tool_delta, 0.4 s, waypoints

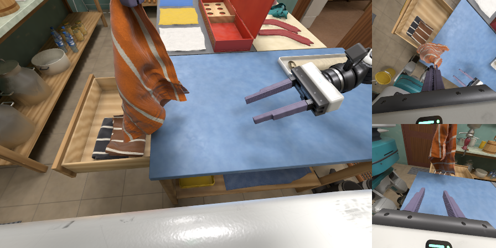R 189 329 273, -88 47 -8, -9 0 100, 61. L -73 69 254, 7 100 2, 64 -6 76, 2. Base. Head -5 56. Camera 1249, 0 83 56, 100 0 0

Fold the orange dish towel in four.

L500500500500500500499 B500500500
